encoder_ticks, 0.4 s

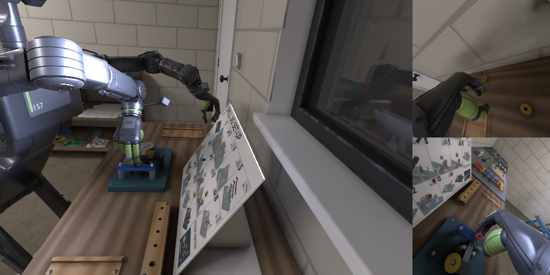R joints 106 -1 -112 98 -84 103 -12, 399 -22 93, 1 -1 -100, 27 -96 1, 13, tips 15 32 124, 24 59 125, 6 59 125, -10 43 56, -22 42 51. L joints 91 52 -92 96 53 -88 89, 564 338 123, 0 0 -100, -71 -71 0, 26, tips 15 -26 124, 24 -68 126, 7 -68 126, -10 -40 66, -21 -39 59. Torso joints 423. Base. Camera 730 -585 478, -17 89 -43, 98 21 6
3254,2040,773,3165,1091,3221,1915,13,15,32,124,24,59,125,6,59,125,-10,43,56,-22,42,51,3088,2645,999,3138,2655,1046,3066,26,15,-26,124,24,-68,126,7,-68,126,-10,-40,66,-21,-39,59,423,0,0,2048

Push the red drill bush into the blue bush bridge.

3251,2039,771,3163,1088,3218,1916,0,15,41,121,22,54,123,6,55,123,-10,43,55,-21,42,51,3088,2645,999,3137,2655,1046,3066,27,15,-26,124,24,-68,126,7,-68,126,-10,-40,66,-22,-39,59,423,0,0,2048
